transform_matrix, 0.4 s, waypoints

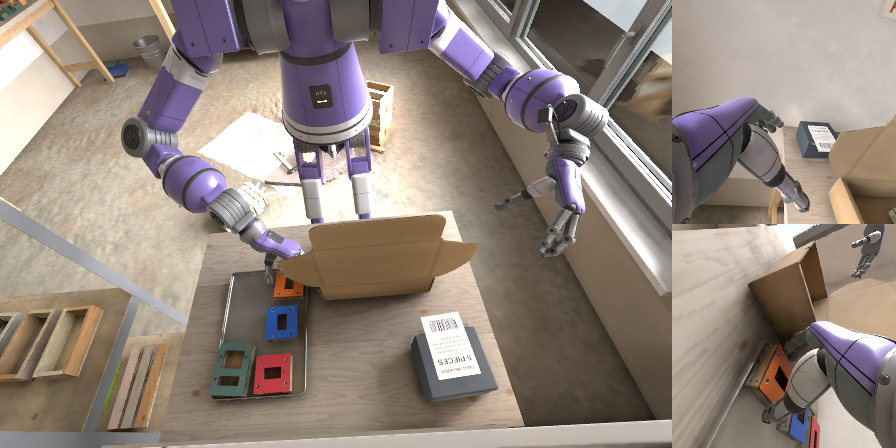R 426 -119 32, 56 -3 -83, 5 100 0, 80, tips 15 -1 125, 24 94 126, 6 94 126, -10 41 66. L 435 364 191, 24 -66 -71, -96 -26 -9, 96, tips 15 12 123, 21 -106 124, 4 -106 125, -13 -107 122. Base. Camera 743 50 690, -58 -6 -81, 4 99 -10
right matrix: -0.826 0.046 0.561 0.426 0.036 0.999 -0.029 -0.119 -0.562 -0.004 -0.827 0.032; gripper: 0.080; thumb: 0.015 -0.001 0.125; index: 0.024 0.094 0.126; middle: 0.006 0.094 0.126; ring: -0.010 0.041 0.066
left matrix: 0.127 -0.962 0.242 0.435 -0.705 -0.259 -0.660 0.364 0.698 -0.087 -0.711 0.191; gripper: 0.096; thumb: 0.015 0.012 0.123; index: 0.021 -0.106 0.124; middle: 0.004 -0.106 0.125; ring: -0.013 -0.107 0.122
base: 0.000 0.000 0.000

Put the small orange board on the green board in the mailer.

right matrix: -0.825 0.047 0.563 0.427 0.036 0.999 -0.030 -0.119 -0.564 -0.004 -0.826 0.026; gripper: 0.077; thumb: 0.015 0.001 0.125; index: 0.024 0.092 0.126; middle: 0.006 0.092 0.126
left matrix: 0.126 -0.962 0.242 0.435 -0.705 -0.259 -0.661 0.364 0.698 -0.087 -0.711 0.191
